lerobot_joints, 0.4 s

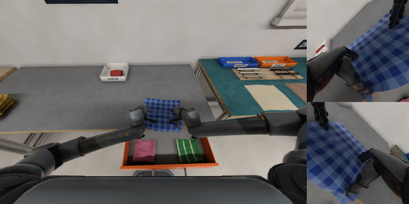R joints 55 70 -100 127 7 -57 100, 462 -148 817, 0 -1 -100, 100 9 0, 96, tips 18 -13 122, 29 106 123, 6 105 125, -18 107 121. L joints 22 41 -64 119 1 -75 72, 466 58 816, 1 0 -100, -100 8 -1, 96, tips 17 13 122, 29 -106 123, 6 -105 125, -18 -106 121. Torso joints 672. Base. Head 0 52. Camera 124 0 1420, 62 0 -79, 0 -100 0
{"right_j1.pos": 54.6, "right_j2.pos": 70.0, "right_j3.pos": -99.8, "right_j4.pos": 127.0, "right_j5.pos": 7.4, "right_j6.pos": -56.8, "right_j7.pos": 100.4, "right_grip.pos": 100, "right_thumb_x.pos": 17.6, "right_thumb_y.pos": -12.6, "right_thumb_z.pos": 122.0, "right_index_x.pos": 29.1, "right_index_y.pos": 106.4, "right_index_z.pos": 123.3, "right_middle_x.pos": 5.6, "right_middle_y.pos": 105.3, "right_middle_z.pos": 125.1, "right_ring_x.pos": -18.0, "right_ring_y.pos": 107.0, "right_ring_z.pos": 121.2, "left_j1.pos": 21.8, "left_j2.pos": 41.2, "left_j3.pos": -64.1, "left_j4.pos": 119.0, "left_j5.pos": 0.7, "left_j6.pos": -75.4, "left_j7.pos": 72.4, "left_grip.pos": 100, "left_thumb_x.pos": 17.2, "left_thumb_y.pos": 12.7, "left_thumb_z.pos": 121.9, "left_index_x.pos": 29.1, "left_index_y.pos": -106.2, "left_index_z.pos": 123.4, "left_middle_x.pos": 5.6, "left_middle_y.pos": -105.2, "left_middle_z.pos": 124.9, "left_ring_x.pos": -17.9, "left_ring_y.pos": -106.4, "left_ring_z.pos": 121.4, "t1.pos": 671.8, "forward.pos": 0.0, "left.pos": 0.0, "turn_left.pos": 0.0, "pan.pos": -0.1, "tilt.pos": 52.0}

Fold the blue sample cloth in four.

{"right_j1.pos": 54.2, "right_j2.pos": 70.3, "right_j3.pos": -100.1, "right_j4.pos": 127.4, "right_j5.pos": 7.8, "right_j6.pos": -56.8, "right_j7.pos": 100.3, "right_grip.pos": 100, "right_thumb_x.pos": 17.3, "right_thumb_y.pos": -13.5, "right_thumb_z.pos": 121.9, "right_index_x.pos": 29.5, "right_index_y.pos": 106.2, "right_index_z.pos": 123.1, "right_middle_x.pos": 5.6, "right_middle_y.pos": 101.8, "right_middle_z.pos": 126.1, "right_ring_x.pos": -17.7, "right_ring_y.pos": 107.0, "right_ring_z.pos": 121.2, "left_j1.pos": 21.3, "left_j2.pos": 41.4, "left_j3.pos": -64.1, "left_j4.pos": 119.4, "left_j5.pos": 1.5, "left_j6.pos": -75.8, "left_j7.pos": 72.1, "left_grip.pos": 100, "left_thumb_x.pos": 17.4, "left_thumb_y.pos": 12.8, "left_thumb_z.pos": 121.9, "left_index_x.pos": 29.3, "left_index_y.pos": -105.4, "left_index_z.pos": 123.7, "left_middle_x.pos": 5.6, "left_middle_y.pos": -100.6, "left_middle_z.pos": 125.9, "left_ring_x.pos": -17.7, "left_ring_y.pos": -106.6, "left_ring_z.pos": 121.3, "t1.pos": 671.4, "forward.pos": 0.0, "left.pos": 0.0, "turn_left.pos": 0.0, "pan.pos": 0.0, "tilt.pos": 52.0}
